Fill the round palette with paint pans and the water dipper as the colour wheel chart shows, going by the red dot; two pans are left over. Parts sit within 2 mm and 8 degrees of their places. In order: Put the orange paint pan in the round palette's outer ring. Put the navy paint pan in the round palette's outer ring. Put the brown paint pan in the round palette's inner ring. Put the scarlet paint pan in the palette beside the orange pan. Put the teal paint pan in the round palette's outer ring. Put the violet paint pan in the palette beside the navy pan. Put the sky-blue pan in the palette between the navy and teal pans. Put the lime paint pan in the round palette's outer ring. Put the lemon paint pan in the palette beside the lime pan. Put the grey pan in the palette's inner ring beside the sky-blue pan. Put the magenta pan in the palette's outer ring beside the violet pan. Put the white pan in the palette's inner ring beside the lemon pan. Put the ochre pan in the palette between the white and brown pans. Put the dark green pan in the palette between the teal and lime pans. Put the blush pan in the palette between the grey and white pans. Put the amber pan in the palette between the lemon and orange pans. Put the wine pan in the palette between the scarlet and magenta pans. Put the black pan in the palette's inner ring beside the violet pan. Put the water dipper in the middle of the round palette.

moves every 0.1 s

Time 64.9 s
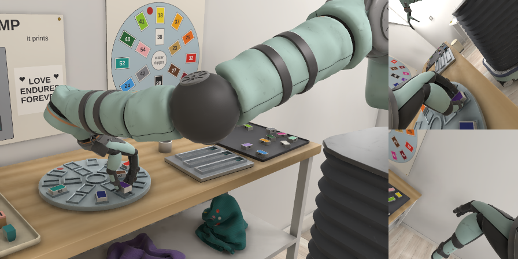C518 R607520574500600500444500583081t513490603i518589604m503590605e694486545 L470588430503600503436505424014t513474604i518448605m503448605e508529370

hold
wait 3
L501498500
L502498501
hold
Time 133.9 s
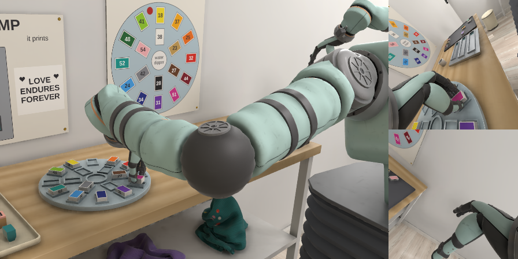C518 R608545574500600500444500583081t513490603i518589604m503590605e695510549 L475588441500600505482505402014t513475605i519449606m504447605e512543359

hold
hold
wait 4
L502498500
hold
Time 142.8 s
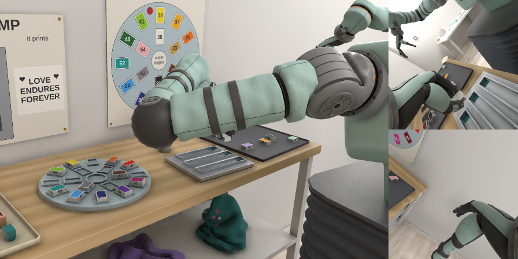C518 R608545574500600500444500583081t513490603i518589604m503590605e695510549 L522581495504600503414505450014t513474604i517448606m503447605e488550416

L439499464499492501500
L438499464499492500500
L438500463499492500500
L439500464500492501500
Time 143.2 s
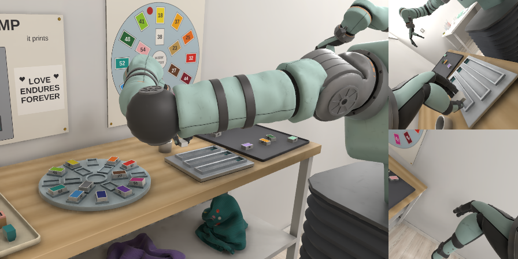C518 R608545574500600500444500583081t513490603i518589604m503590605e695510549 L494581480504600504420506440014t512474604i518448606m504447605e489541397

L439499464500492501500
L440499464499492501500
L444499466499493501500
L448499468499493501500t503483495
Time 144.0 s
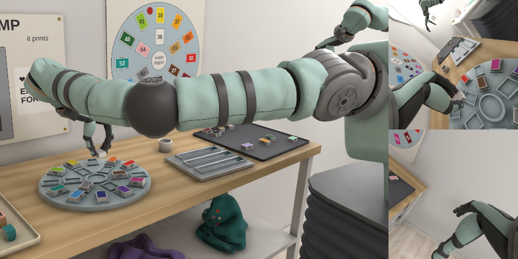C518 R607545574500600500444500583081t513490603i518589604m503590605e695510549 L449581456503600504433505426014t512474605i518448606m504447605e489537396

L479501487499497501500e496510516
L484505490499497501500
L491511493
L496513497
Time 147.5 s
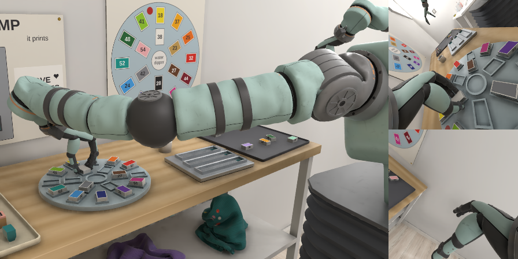C518 R607545574500600500444500583081t513490603i518589604m503590605e695510549 L442590453502600503437504422021t513478605i518444606m504444605e488544401

L502492500i500496500
L503487501t500502499m500499500
L505483503
L509485509i500501500
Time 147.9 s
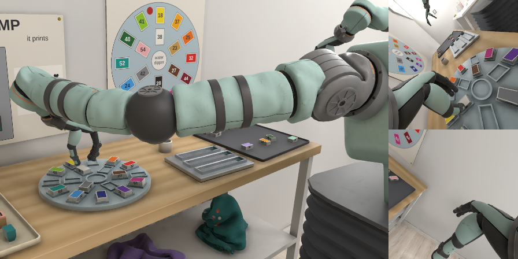C518 R607545574500600500444500583081t513490603i518589604m503590605e695510549 L444585454502600503437503422026t513480604i518441606m504441605e488541400

L513490515500501500500i500501500
L519494522t500499501
L524497529500501499500
L529498536501502499500
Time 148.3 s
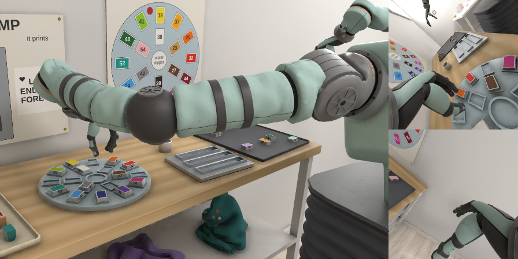C518 R607545574500600500444500583081t513490603i518589604m503590605e695510549 L453583465502600502436503423025t513480605i518442606m504441605e488541399

L535498542501502500500
L540498549501502500500
L543498553501502500500
L545498556501502500500
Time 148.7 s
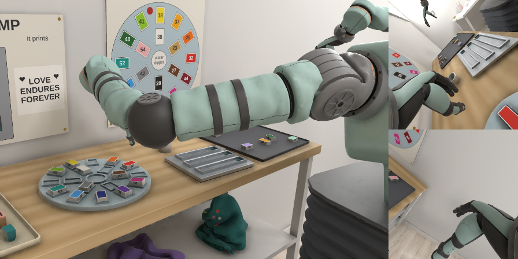C518 R608545574500600500444500583081t513490603i518589604m503590605e695510549 L471583487502600502433503426025t513479605i518442606m504441605e488546405

L546498557501502499500
L546498557501502499500
L547498557501502500500
L547498557501502500500
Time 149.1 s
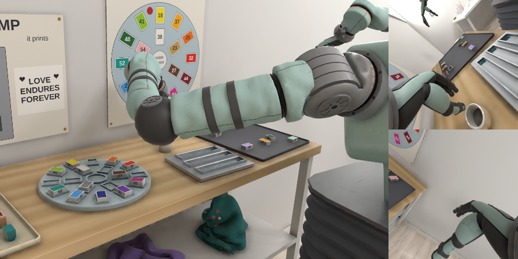C518 R608545574500600500444500583081t513490603i518589604m503590605e695510549 L493583512503600502431503428025t513479605i518442606m504441605e488551423

L546497557501503500500
L544497554
L541498551502502500500
L536498545502502500500
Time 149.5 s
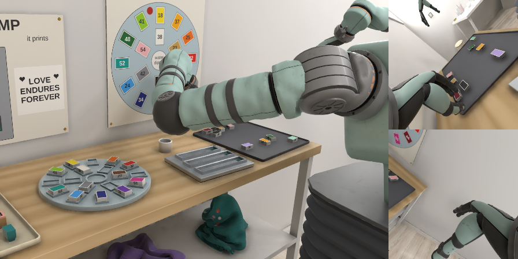C518 R608545575500600500444500583081t513490603i518589604m503590605e695510549 L512583535503600502428504431025t513479605i518442606m504441605e494553445

L532498538501501500500
L526499531501501500500
L520500524
L514504517
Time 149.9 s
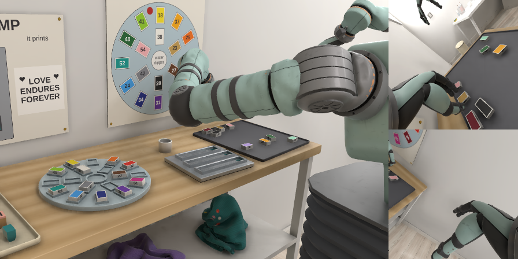C518 R608545575500600500444500583081t513490603i518589604m503590605e695510549 L523584547503600503427504432025t513479605i518442606m504441605e501553459

L510507511501501500500
L505506505
L502504500
L500502499
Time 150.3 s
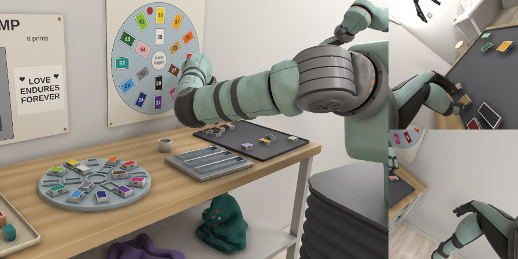C518 R608545575500600500444500583081t513490603i518589604m503590605e695510549 L525587550503600503427505432025t513479605i518442606m504441605e504554462

L500500499
hold
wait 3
L499498498
L499498497
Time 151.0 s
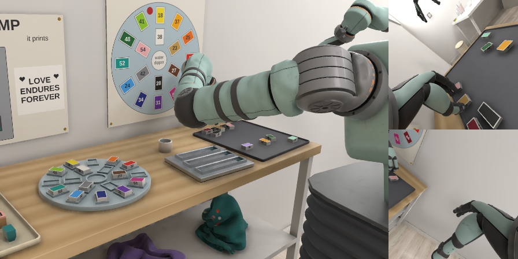C518 R608545575500600500444500583081t513490603i518589604m503590605e695510549 L525587550503600503427505432025t513479605i518442606m504441605e504554462

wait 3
L500499499
hold
hold
L500504499
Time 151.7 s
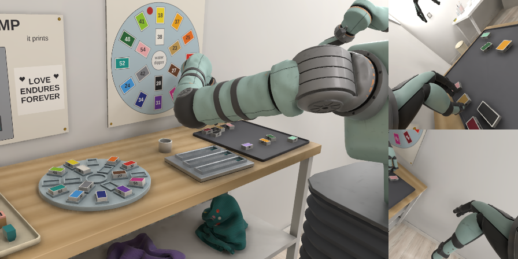C518 R608545575500600500444500583081t513490603i518589604m503590605e695510549 L525587550503600503427505432025t513479605i518442606m504441605e504554462

L500509499
L500509499
L500508499500499500500t500496500i500504500m500503500
L500505499t500494500i500506500m500505500
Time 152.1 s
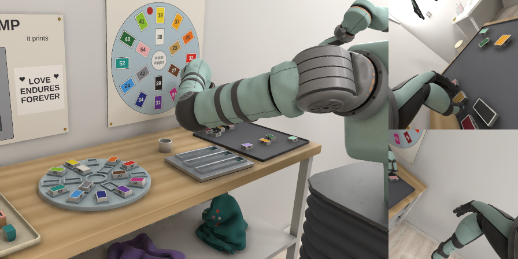C518 R608545575500600500444500583081t513490603i518589604m503590605e695510549 L525592550503600503427505432023t513478605i518443606m504442605e505557462

Lt500493499i500506499
L500499498t500493499i500506499m500505500
Lt500499500i500501500m500503500
Lt501493498i500504499m500501499
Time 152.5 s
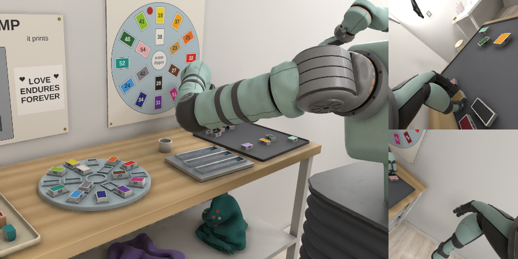C518 R608545575500600500444500583081t513490603i518589604m503590605e695510549 L525592550503600503427505432016t512475605i518447606m504446606e505557462

Lt501486495i499508497m500503498
L500498499t502481494i499511496m500504498
L501495499t502483494i499511496m500505498
L501492499
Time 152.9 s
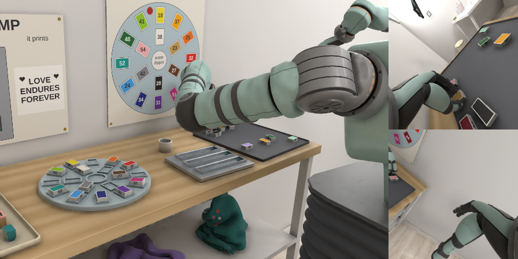C518 R608545575500600500444500583081t513490603i518589604m503590605e695510549 L525592550503600503427504432014t513473604i517447605m503446605e505557462

L500486498
L498480496500499500500i500512496
L495479491500495500500
L491481485500491500500
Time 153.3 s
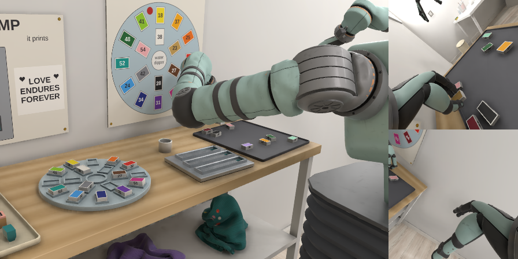C518 R608545575500600500444500583081t513490603i518589604m503590605e695510549 L524585548503600503430504429014t513473604i518447605m503446605e502554460

L486486478500486500500
L480492471500481500500
L475496463500476499500
L470498456500472499500
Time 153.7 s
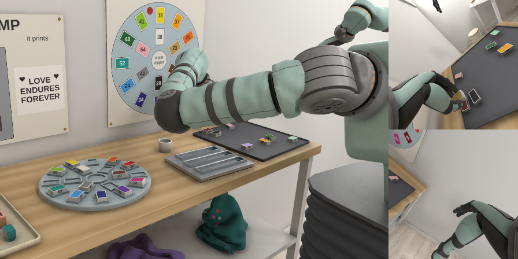C518 R608545575500600500444500583081t513490603i518589604m503590605e695510549 L515581536502600504453504412014t513473604i518447605m503446605e493553444

L465499450500468500500
L462499445500464500500
L461499442499462499500
L460499442499462499500e500480443
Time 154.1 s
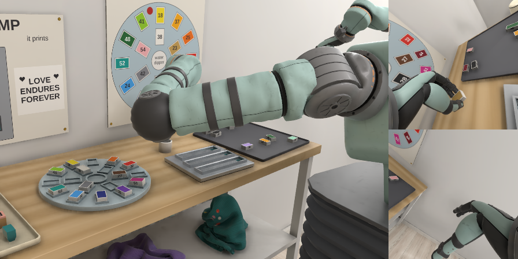C518 R608545574500600500444500583081t513490603i518589604m503590605e695510549 L497581513500600505506505400014t513473604i518447605m503446605e487546415

L460499442500461500500e505478448
L459499442499461500500
L459499442499461500500
L459499442499461500500
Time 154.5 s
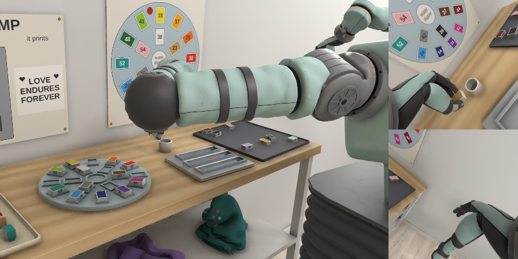C518 R608545574500600500444500583081t513490603i518589604m503590605e695510549 L478581488498600504561505421014t513473604i518447605m503446605e489532393

L462499446499464500500
L465499451499467500500
L470498457499471501500
L475498463499475501500
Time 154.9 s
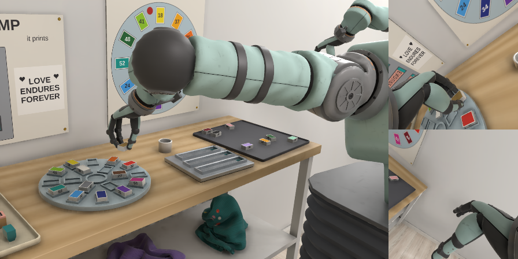C518 R608545574500600500444500583081t513490603i518589604m503590605e695510549 L462581468496600503591505460014t513473604i518447605m503446605e493516385

L480501471499480500500
L485505478499486500500
L491510485500491500500
L496513492500495500500
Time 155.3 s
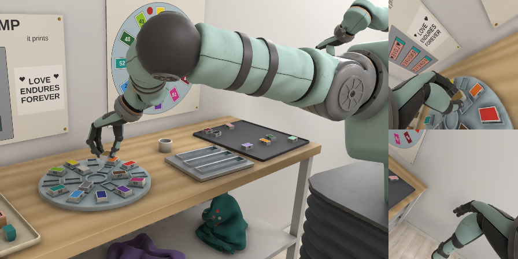C518 R608545574500600500444500583081t513490603i518589604m503590605e695510549 L454584458496600502598504481014t513473604i518447605m503446605e494513385

L498511496
L500506498
L501502499
hold
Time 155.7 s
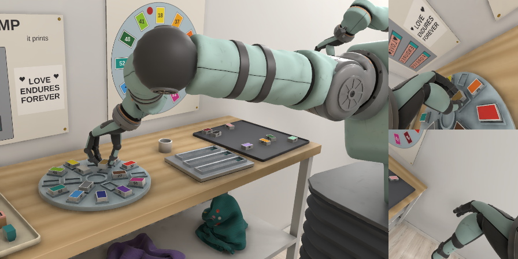C518 R607545574500600500444500583081t513490603i518589604m503590605e695510549 L454588457496600501598504483014t513473604i518447605m503446605e494517384

hold
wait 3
L502498500
hold
hold
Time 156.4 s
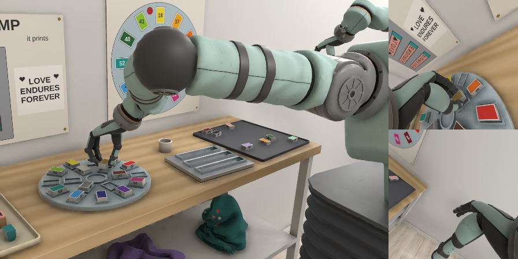C518 R608545574500600500444500583081t513490603i518589604m503590605e695510549 L454588458496600501598504483014t513473604i518447605m503446605e494517384

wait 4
L502500498500499501500
L502501498500498501500
L502502498
L501503499
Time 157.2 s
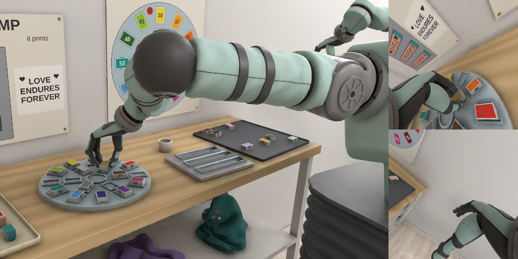C518 R608545574500600500444500583081t513490603i518589604m503590605e695510549 L454589457495600501599505485014t513473604i518447605m503446605e493518384

L501503499
L501502499
L501501499
hold
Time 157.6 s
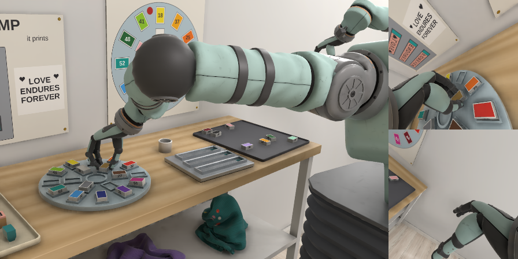C518 R608545574500600500444500583081t513490603i518589604m503590605e695510549 L454590457495600501599505485014t513473604i518447605m503446605e493520384

hold
L501500499t502488496i499509497
Lt501496499i500503499m500502499
Lt500501500i500499500m500499500
Lt500501500i500499500m500498500
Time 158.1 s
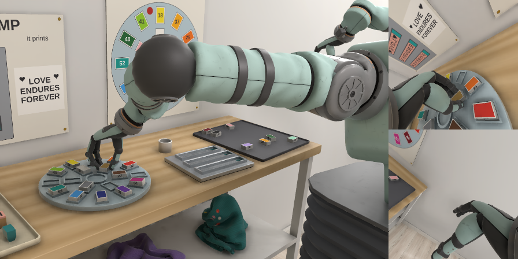C518 R608545574500600500444500583081t513490603i518589604m503590605e695510549 L454590457495600501599505485016t513474604i518446605m503446605e493520384

L501499499t500501500i500498500m500497500
Lt500502500i500498500m500497501
L500496499t500503500i500497500m500496501
L501492499t500504500m500498500
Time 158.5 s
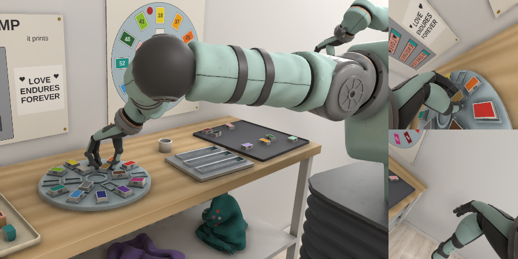C518 R608545574500600500444500583081t513490603i518589604m503590605e695510549 L454590457495600501599505485021t513476604i518444605m503442605e493519384

L503487500500501500500m500500499
L505483502500502500500m500501500
L510485506500506500500
L515489510500510500500
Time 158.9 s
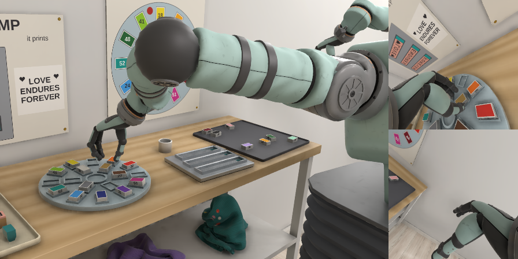C518 R608545574500600500444500583081t513490603i518589604m503590605e695510549 L457584459495600501598505480024t513479604i518442606m503442605e494514385

L521493514500514500500
L527497519500518500500
L533498524500522500500
L539498529500526500500m500499500
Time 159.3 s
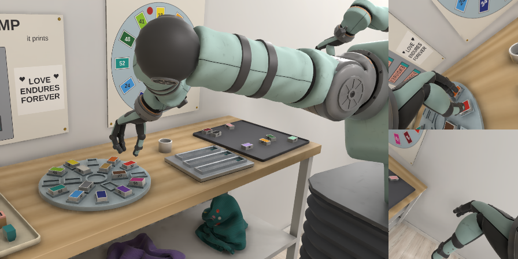C518 R608545574500600500444500583081t513490603i518589604m503590605e695510549 L468583467495600502589505454024t513479604i518442606m503442605e494514385

L546498534500531499500
L550499537501535499500
L554499540501537499500
L556499542500538499500
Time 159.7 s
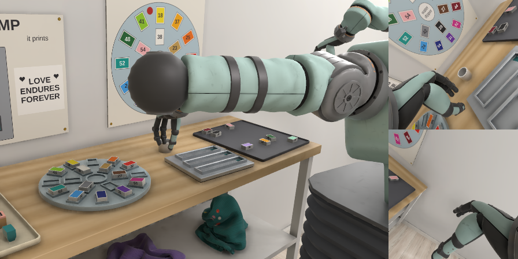C518 R608545574500600500444500583081t513490603i518589604m503590605e695510549 L491583483497600503555504417025t513479604i518442606m503441605e491528389

L557499543500539499500
L557498543501539499500
L557498542501539499500
L557498542501539499500
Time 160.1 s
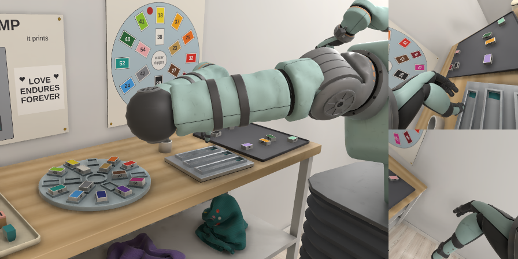C518 R608545574500600500444500583081t513490603i518589604m503590605e695510549 L516583501499600504498504400025t513479604i518442606m503441605e487544408

L557498543501538499500
L556498542500538500500
L553498539500536500500e513518566
L549498536501533499500
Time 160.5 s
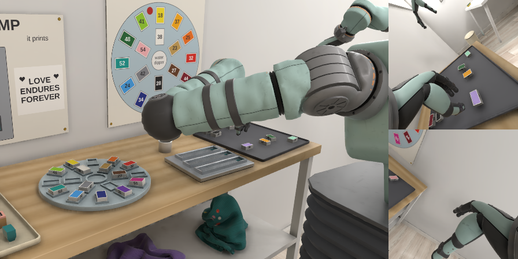C518 R608545575500600500444500583081t513490603i518589604m503590605e695510549 L541583518501600503444503417025t513479604i518442606m503441605e491553436

L543498531501529499500
L536498526500524499500
L529499520500519499500
L523501516501516500500
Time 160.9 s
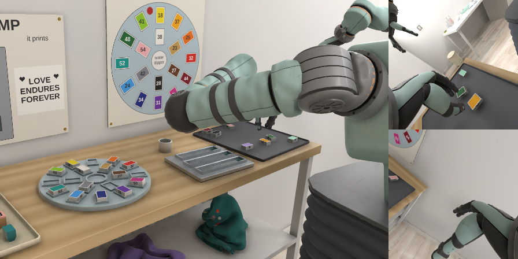C518 R608545575500600500444500583081t513490603i518589604m503590605e695510549 L558583530504600502417504444025t513479604i518442606m503441605e500555456

L517504511501511500500
L511507507501507500500
L505506503
L501505500500501500500
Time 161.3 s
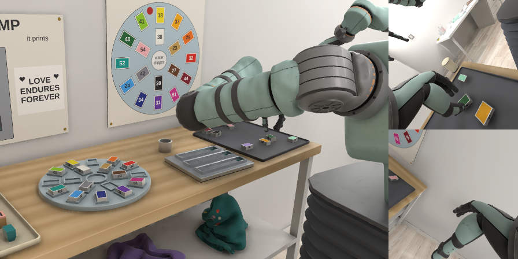C518 R608545575500600500444500583081t513490603i518589604m503590605e695510549 L564586534504600502411504455025t513479604i518442606m503441605e505556462

hold
hold
hold
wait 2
L499499498
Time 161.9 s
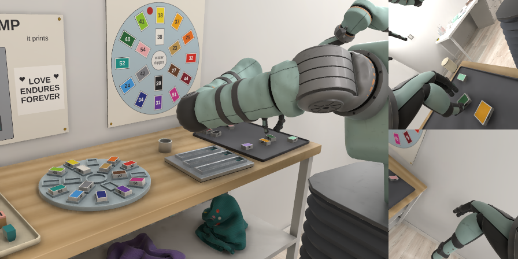C518 R608545575500600500444500583081t513490603i518589604m503590605e695510549 L564587534504600502411504455025t513479604i518442606m503441605e505557462

hold
hold
hold
L500503499
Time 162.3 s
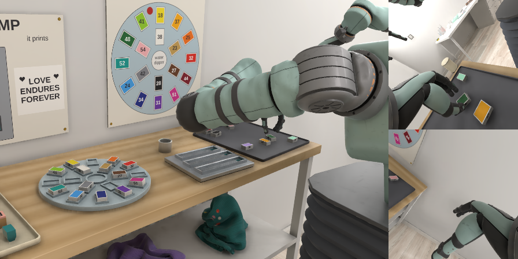C518 R608545575500600500444500583081t513490603i518589604m503590605e695510549 L564587534504600502411504455025t513479604i518442606m503441605e505557462

L500508498501500500500
L500510498
L500508499t500497500i500504500m500503500
L500504499t500495500i500506500m500505500
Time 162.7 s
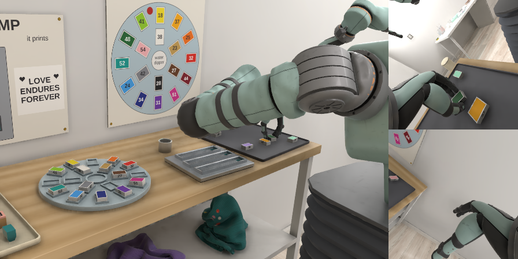C518 R608545575500600500444500583081t513490603i518589604m503590605e695510549 L564592534504600502411504455022t513478604i518444606m503443605e506560461

L500501499i500506500m500505500
Lt500496500i500506500m500505500
Lt500501500i500501500m500505500
Lt500496499i499504499m500501500
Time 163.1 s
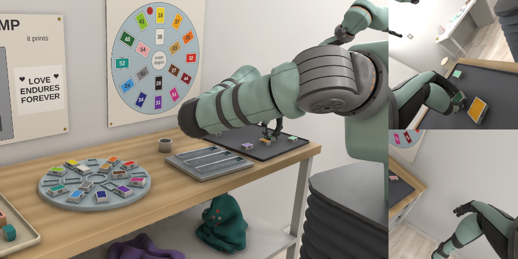C518 R608545575500600500444500583081t513490603i518589604m503590605e695510549 L564592534504600502411504455017t513477605i518448606m503448606e506560461

Lt501489497i499507498m500501499
Lt502483495i499510496m500503498
L500496499t502483495i499511496m500504498
L501492499t502483495i500512496m500506498
